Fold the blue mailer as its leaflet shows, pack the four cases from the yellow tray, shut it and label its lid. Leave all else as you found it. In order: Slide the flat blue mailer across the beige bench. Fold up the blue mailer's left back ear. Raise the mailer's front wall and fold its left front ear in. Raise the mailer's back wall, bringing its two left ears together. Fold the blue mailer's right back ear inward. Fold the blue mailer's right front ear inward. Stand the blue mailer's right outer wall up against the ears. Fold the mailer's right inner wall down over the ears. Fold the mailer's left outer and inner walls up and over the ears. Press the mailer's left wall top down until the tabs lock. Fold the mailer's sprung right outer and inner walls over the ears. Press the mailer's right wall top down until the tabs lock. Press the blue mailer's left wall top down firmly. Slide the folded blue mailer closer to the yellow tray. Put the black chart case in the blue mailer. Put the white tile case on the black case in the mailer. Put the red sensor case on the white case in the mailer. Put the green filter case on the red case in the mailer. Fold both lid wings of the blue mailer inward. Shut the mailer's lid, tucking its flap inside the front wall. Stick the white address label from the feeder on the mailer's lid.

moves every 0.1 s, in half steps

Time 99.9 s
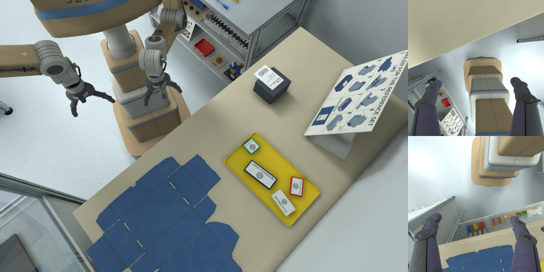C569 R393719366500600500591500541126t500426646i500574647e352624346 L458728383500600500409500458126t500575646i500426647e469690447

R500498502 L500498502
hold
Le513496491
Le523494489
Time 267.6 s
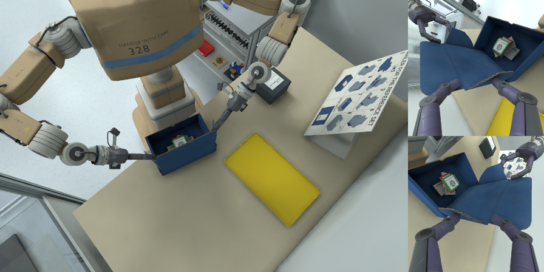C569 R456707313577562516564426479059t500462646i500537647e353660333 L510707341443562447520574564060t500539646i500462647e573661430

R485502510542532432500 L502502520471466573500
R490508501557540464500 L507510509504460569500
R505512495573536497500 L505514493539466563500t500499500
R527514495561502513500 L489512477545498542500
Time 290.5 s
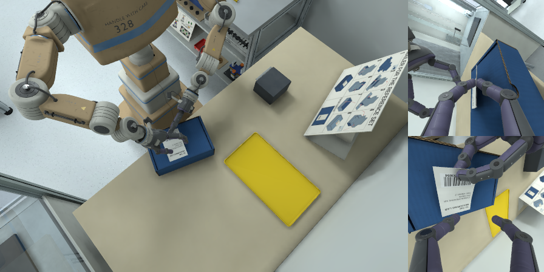C569 R476725329558581506576443532060t500461646i500538647e382653339 L466734347452530418482588543000t500507645i500494646e516695457

R528554503507500479500 L499506510e498504502
R508534503 L499500506
R500520504
R497516508
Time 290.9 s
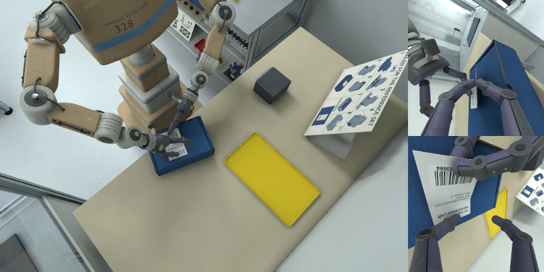C569 R479734329565575509570436530058t500463646i500538647e382662338 L466735348452530418482588543000t500507645i500494646e516696458

R491508521
R488506535
R491508527t500495501
R494510515
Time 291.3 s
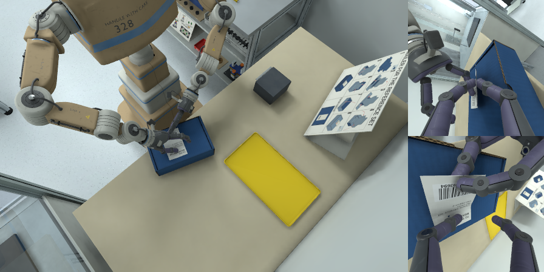C569 R478735333566575508570435530055t500466645i500538647e380663338 L466735348452530418482588543000t500507645i500494646e516696458

Rt500493501
Rt500491501
R497508508t500490501
Rt500489501
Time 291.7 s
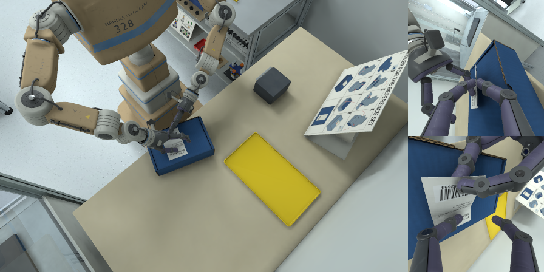C569 R478735333566575508570435531055t500467645i500538647e380663338 L466735348452530418481588543000t500507645i500494646e516696458

Rt500488501 Lt500497499i500504499
Rt500487501 L500496502t500499500i500501500
Rt500486501 Lt500501500i500499500
Rt500485501 Lt500504500i500497500
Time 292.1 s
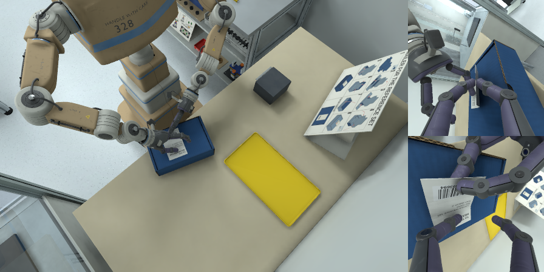C569 R478735334566575508570435531055t500466645i500538647e380663338 L466735348452530418481588543000t500508646i500493647e516696458

Rt500485501 Lt500506500i500495500
Rt500484501 L500496504504500500500t500515500i500487500
Rt500484501 L500496504506500501500t500516500i500488500
Rt500483501 L500496502506500503500t500514500
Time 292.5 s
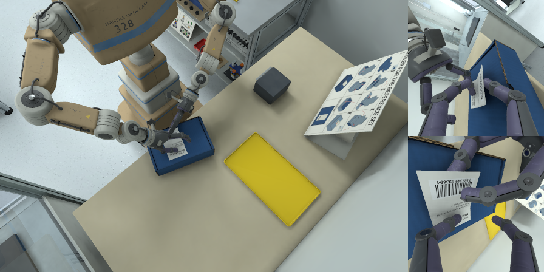C569 R478735334566575508570435531057t500465645i500538647e380663338 L466735348452532419481587546023t500522645i500482646e516695457

Rt500483501 L500500504508500503500t500509500
Rt500482501 L499500506508500503500
Rt500482501 L497500506508500503500t500504500
Rt500481501 L497498506508500503500t500502500
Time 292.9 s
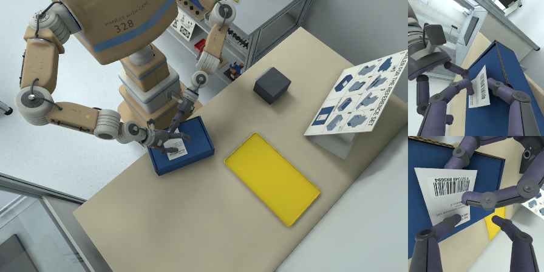C569 R478735334566575508570435531057t500464645i500538647e380663338 L467735348451536420479583551031t500527646i500479647e516693456

Rt500481501 L497498506507502505500t500500501
Rt500481501 L497496506511502505500t500499501
Rt500481501 L497494506515500506500t500498501
L495494507517500508500t500498500
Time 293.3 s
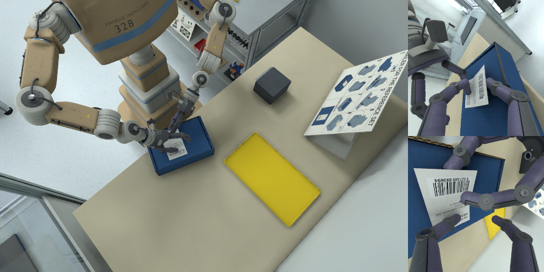C569 R478734334566575508570435531058t500463646i500538647e380663338 L467735348450541424475577558029t500525646i500479647e516691455

Rt500481500 L495496507517500508500t500498500
L495496507519502508500
R496514504t500482500 L495496509519502508500
L495496511515500506500
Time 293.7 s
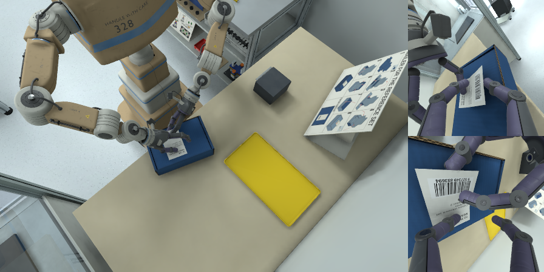C569 R478734334566575509570435530059t500462646i500538647e380662338 L466735349447548430471568568025t500521646i500479647e515688452

L494494513511500505500t500501500
Rt500483501 L497494512
L497496512t500499500
L496496514
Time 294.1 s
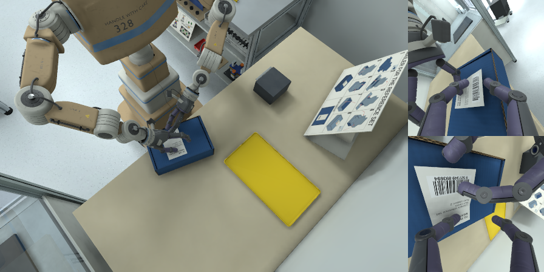C569 R478734334566575508570435530059t500462646i500538647e380662338 L465735351446549432470564570026t500522646i500479647e515687453

L496494516
Rt500484501 L497494512
hold
Rt500484500
hold
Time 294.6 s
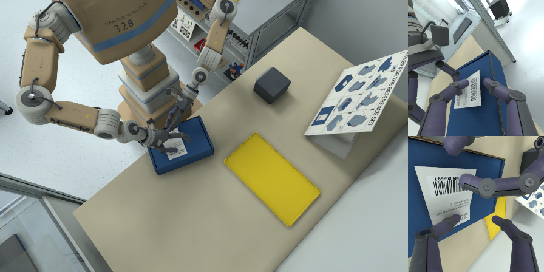C569 R478734334565575508570436530059t500463645i500538647e380662338 L464734353446549432470564570026t500522646i500479647e517688454

L497498508494502497500
R496510504t500484501 L486500537467502486500
R498506504 L474506567441502475500e541568579
R498506504500502500500e504498500 L479542558450500480500e510574566
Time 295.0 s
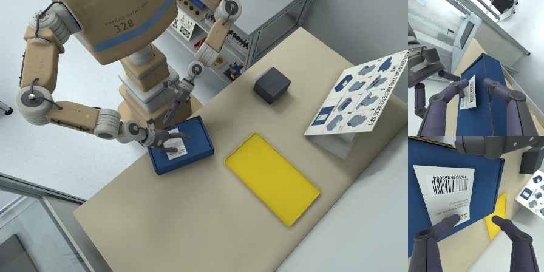C569 R478734334565575508570435530060t500461646i500538647e380662338 L461736361450536421480584551026t500522646i500479647e522695463

Rt500486501e504498500 L488588533471500491500e474574535
L497580508
R493510505502500502500 L500544500496500500500
R485510526t500488501 L500516500
